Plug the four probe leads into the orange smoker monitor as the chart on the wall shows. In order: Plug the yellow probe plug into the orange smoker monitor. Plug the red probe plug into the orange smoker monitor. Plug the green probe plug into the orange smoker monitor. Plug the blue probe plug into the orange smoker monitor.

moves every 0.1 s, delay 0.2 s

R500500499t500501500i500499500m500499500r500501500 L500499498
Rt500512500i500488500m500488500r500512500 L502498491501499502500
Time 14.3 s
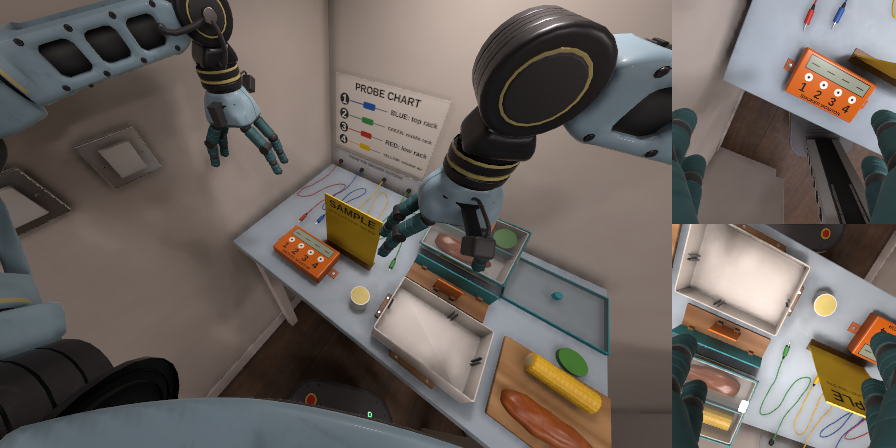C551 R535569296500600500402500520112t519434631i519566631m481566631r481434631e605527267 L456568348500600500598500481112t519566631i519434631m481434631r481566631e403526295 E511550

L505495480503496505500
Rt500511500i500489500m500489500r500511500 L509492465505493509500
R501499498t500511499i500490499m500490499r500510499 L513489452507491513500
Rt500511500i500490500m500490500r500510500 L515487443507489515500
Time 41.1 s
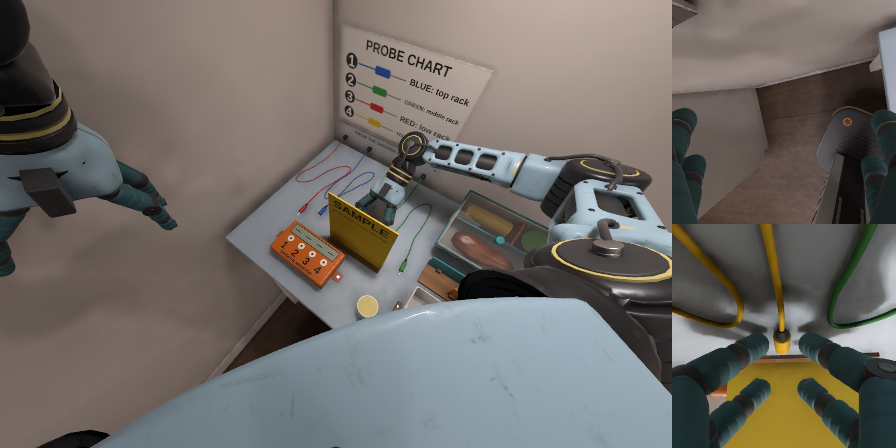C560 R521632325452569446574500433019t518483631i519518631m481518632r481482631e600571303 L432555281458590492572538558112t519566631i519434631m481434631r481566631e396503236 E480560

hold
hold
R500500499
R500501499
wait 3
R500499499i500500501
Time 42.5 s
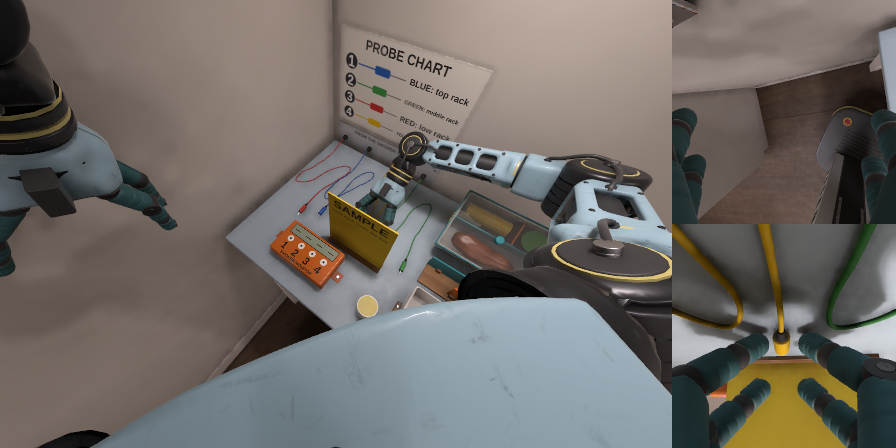C560 R521632325452569446574500433019t518483631i519517632m481518632r481482631e600571303 L432555281458590492572538558112t519566631i519434631m481434631r481566631e396503236 E480560

R499499499
R499498498
R498498498i500500499
hold
R499501498
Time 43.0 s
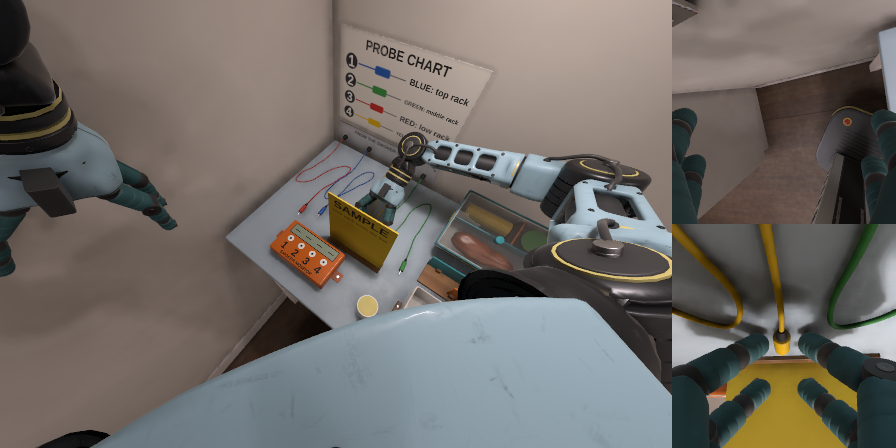C560 R521632325452569446574500433019t518483631i519517631m481518632r481482631e600571303 L432555281458590492572538558112t519566631i519434631m481434631r481566631e396503236 E480560

R499502499
R500502499
R500501499i500500501
Ri500500501
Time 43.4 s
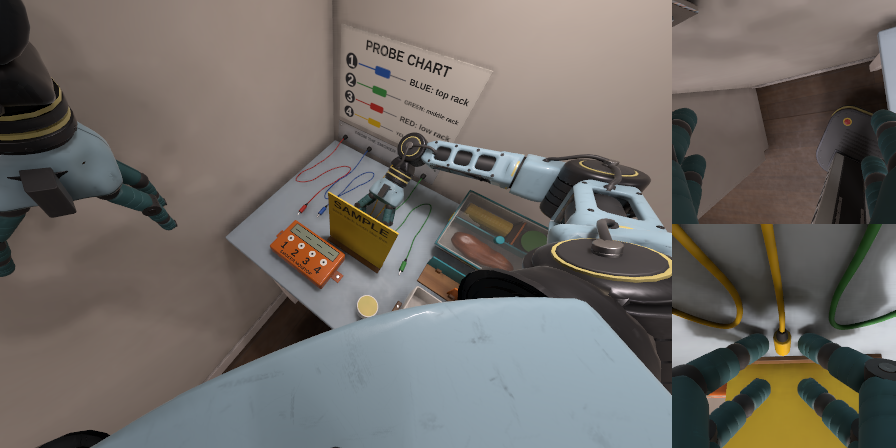C560 R521632325452569446574500433018t518483631i519517631m481518632r481482631e599571303 L432555281458590492572538558112t519566631i519434631m481434631r481566631e396503237 E480560

hold
Ri500501501
Rt500504500i500496500m500494499r500506499
hold
Rt500505500i500495500m500494500r500505500
Rt500505500i500495500m500495500r500504500
Rt500505500i500495500m500495500r500504500
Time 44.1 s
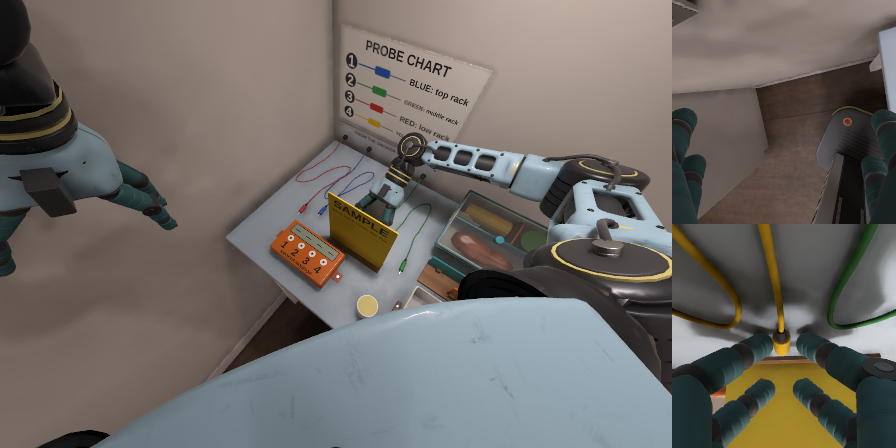C560 R521632325452569446574500433013t518486631i519515631m481513631r481487631e599571303 L432555281458590492572538558112t519566631i519434631m481434631r481566631e396503237 E480560

Rt500505500i500494500m500495500r500505500
Rt500499500i500499499m500495500
Rt500499500i500499499m500496500r500504500
Rt500502500i500497499m500499500r500501500
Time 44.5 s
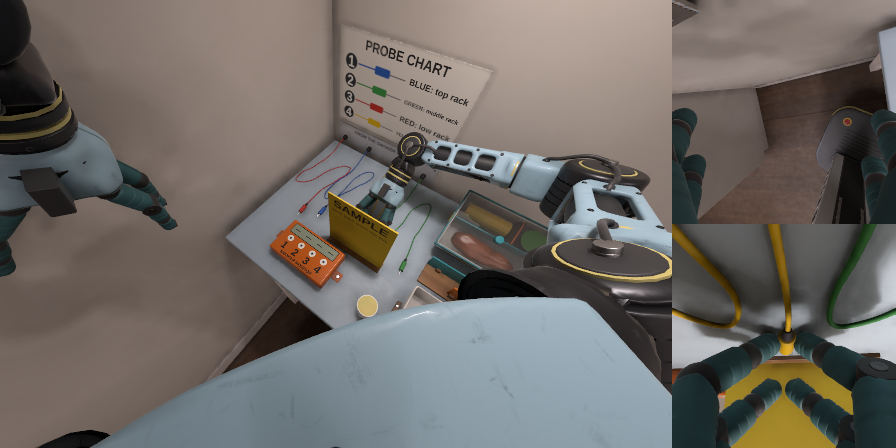C560 R521632325452569446574500433008t518490631i519514632m481507631r481492631e599571303 L432555281458590492572538558112t519566631i519434631m481434631r481566631e396503237 E480560

Rt500506498i500491497m500495497r500505497
Rt500507497i500488496m500492496r500507496
hold
hold
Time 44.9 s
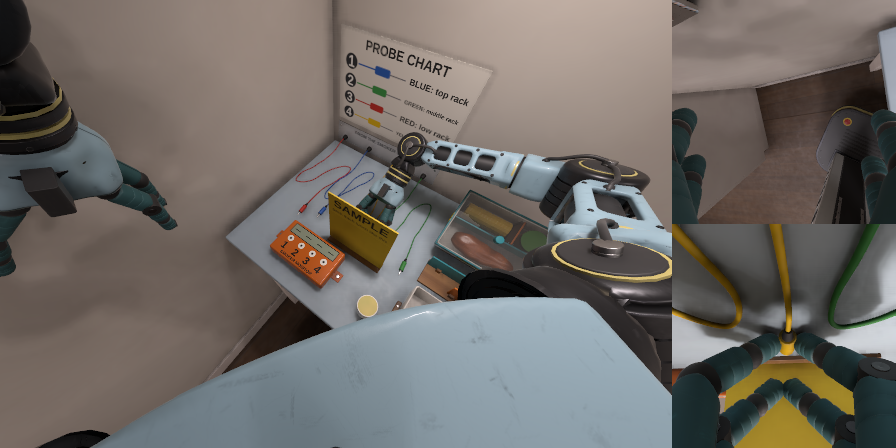C560 R521632325452569446574500433006t518491631i519514631m481505631r481493630e599571303 L432555281458590492572538558112t519566631i519434631m481434631r481566631e396503237 E480560

R499500499
R499498499
R499497499
R500495499t500504498i500491497m500495497r500505498
R500493499t500503499i500493498m500497498r500503499
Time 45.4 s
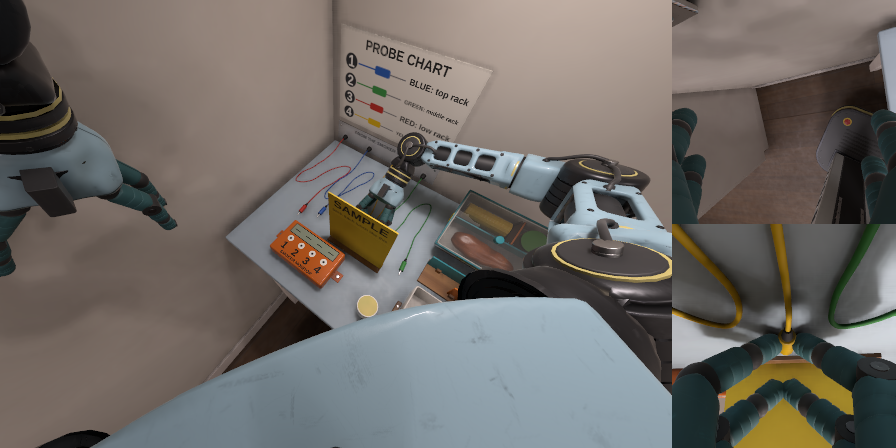C560 R521632325452569446574500433006t518491631i519513631m481505631r481493630e600571303 L432555281458590492572538558112t519566631i519434631m481434631r481566631e396503236 E480560

R500492499
R500494499
R500497499500499500500t500504499m500496499
hold
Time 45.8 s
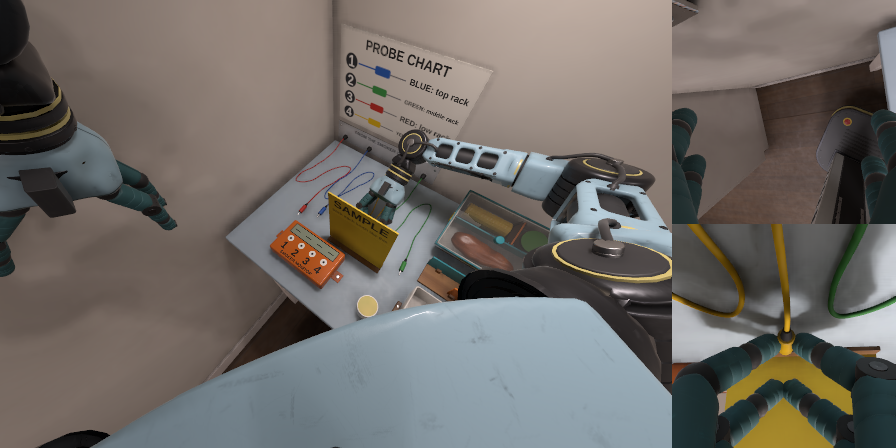C560 R521630325452569446574500433006t518490631i519513631m481506630r481493630e600570303 L432555281458590492572538558112t519566631i519434631m481434631r481566631e396503236 E480560

hold
hold
R495491501500500499500
R489483505499499498500
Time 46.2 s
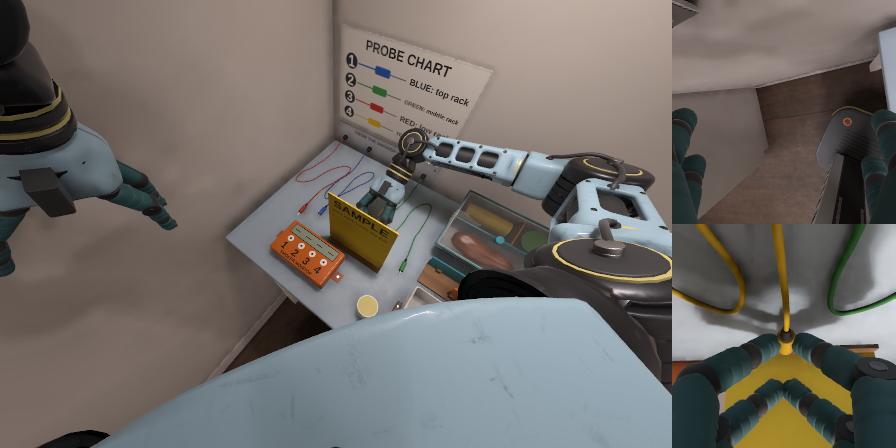C560 R521630325452569446575500434006t518490631i519513631m481506631r481493630e600570303 L432555281458590492572538558112t519566631i519434631m481434631r481566631e396503236 E480560

R477475511500497497500
R466471516502496496500
R454471519504495495500
R447473518504495495500
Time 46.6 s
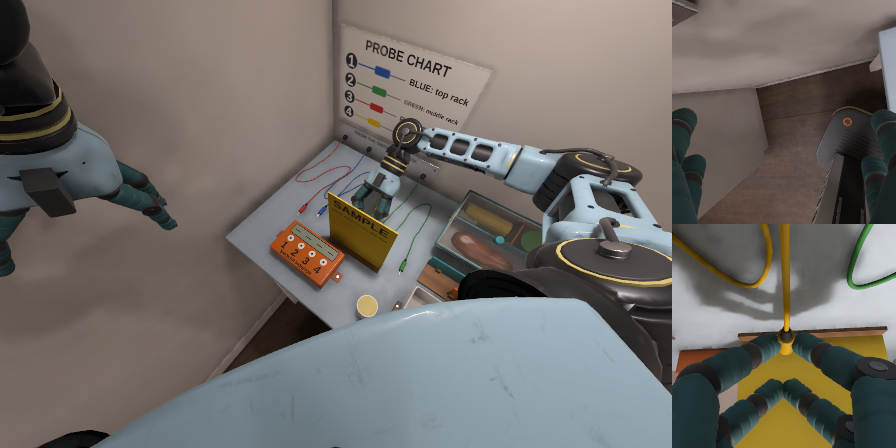C560 R515623328456571445577498436006t518490631i519513631m481506631r481493630e594571308 L432555281458590492572538558112t519566631i519434631m481434631r481566631e396503236 E480560

R441478512502496495500
R438483506500498495500e442497526
R437490498495500495500t500505498r500504498
R438496491491502495500i500492497m500495497r500505498
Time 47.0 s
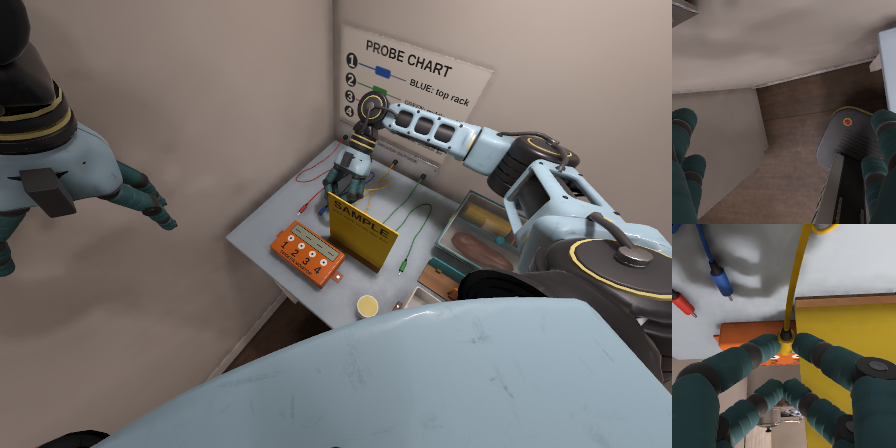C560 R496615334463574444580494440006t518490631i519513631m481506631r481493630e577571318 L432555281458590492572538558112t519566631i519434631m481434631r481566631e396503236 E480560

R441502484486503495500t500506498i500491497m500494497r500506498
R447507480483504495500i500490496m500493496r500507497
R457512480482504495500m500493497
R468515482484504495500
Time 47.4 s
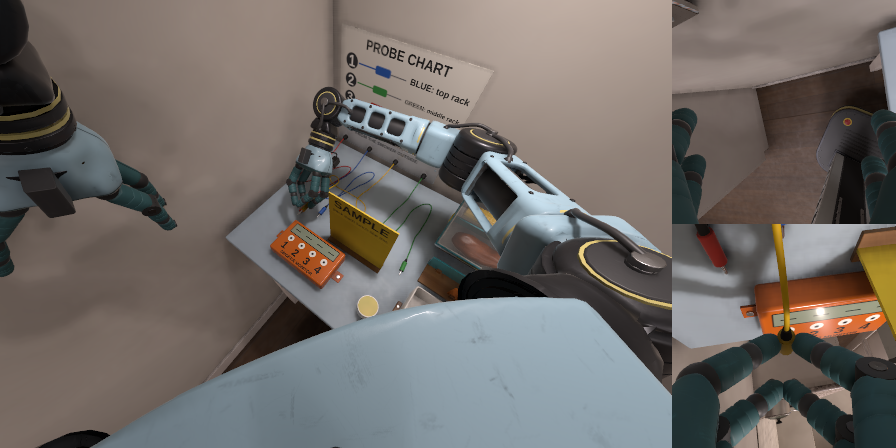C560 R475614330467567434578480440006t518491631i519513631m481505630r481493630e556572321 L432555281458590492572538558112t519566631i519434631m481434631r481566631e396503236 E480560

R480516488487502495500
R489514493490501495500
R496509497i500492497m500495498r500505498
Rt500505498r500504498
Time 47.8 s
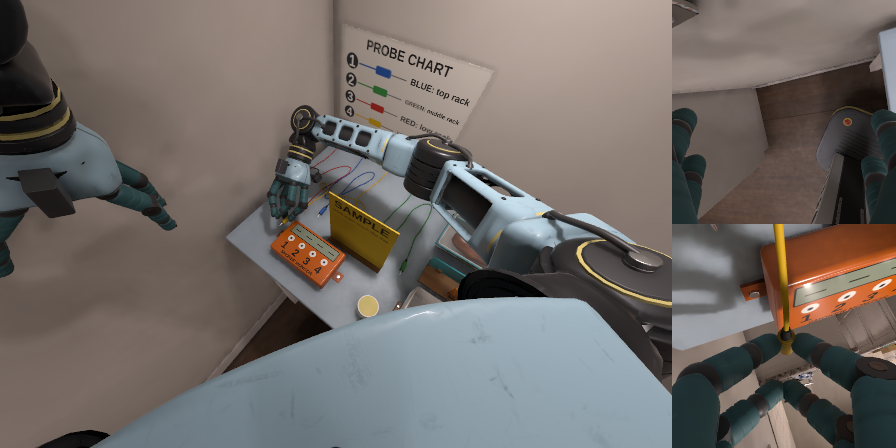C560 R466619325469557424574465443006t518491631i519513631m481505630r481493630e542575319 L432555281458590492572538558112t519566631i519434631m481434631r481566631e396503236 E480560

R501501498i500493498m500496499r500504499
Rt500504499i500494498m500497499r500503499
hold
Rt500504498
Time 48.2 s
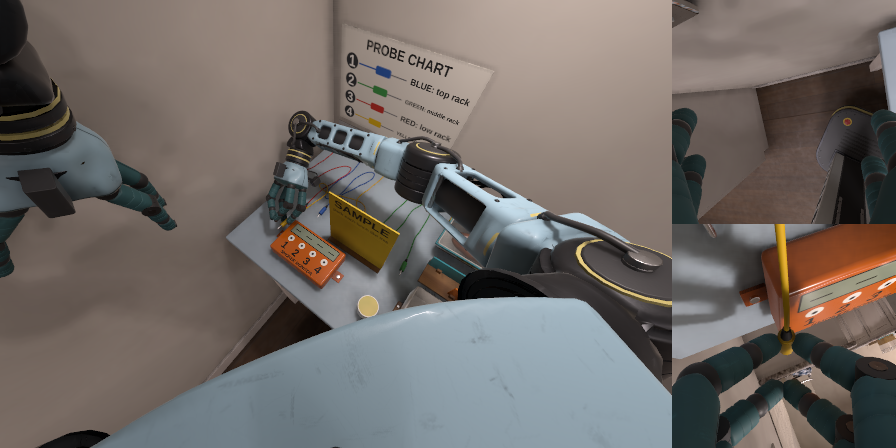C560 R466620325469556423574463444006t518491631i519513631m481506631r481493631e541576319 L432555281458590492572538558112t519566631i519434631m481434631r481566631e396503236 E480560

hold
hold
R502500499
hold
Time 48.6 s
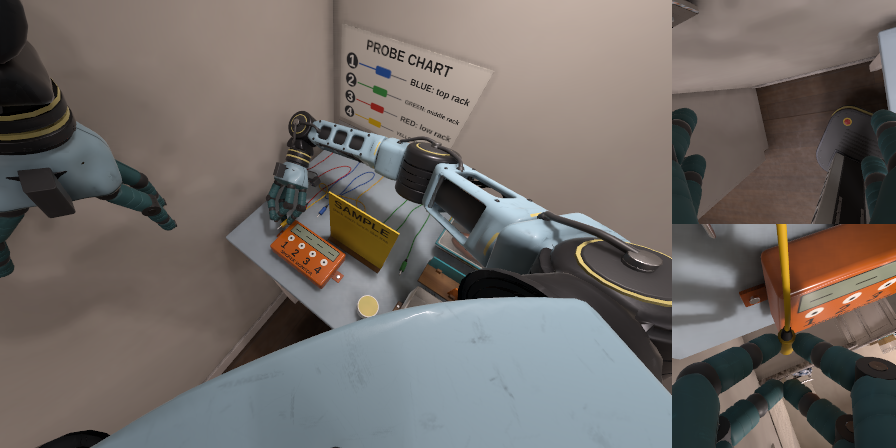C560 R466620325469556423574463444006t518491631i519513631m481506631r481493631e541576319 L432555281458590492572538558112t519566631i519434631m481434631r481566631e396503236 E480560

hold
R501499499
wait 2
R501502499
R501506499
R501507498
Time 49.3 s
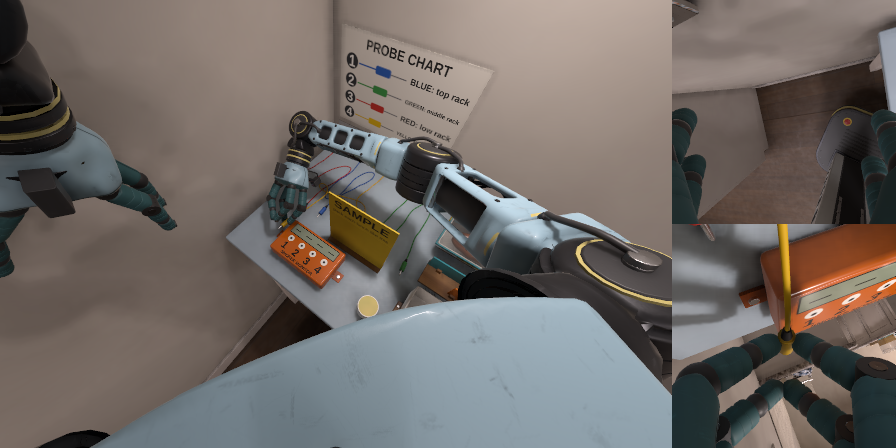C560 R466621325469556423574463444006t518491631i519513631m481506631r481493631e541576319 L432555281458590492572538558112t519566631i519434631m481434631r481566631e396503236 E480560

R501507498
R502505498
R502505498t500503499
R502503498
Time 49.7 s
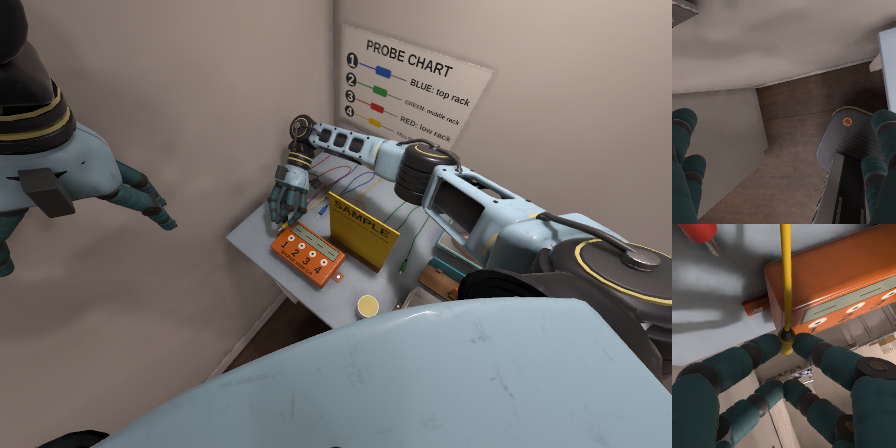C560 R466623325469556423574463444006t518491631i519513631m481506631r481493631e540577318 L432555281458590492572538558112t519566631i519434631m481434631r481566631e396503236 E480560

R502503498
hold
Rr500503499
hold
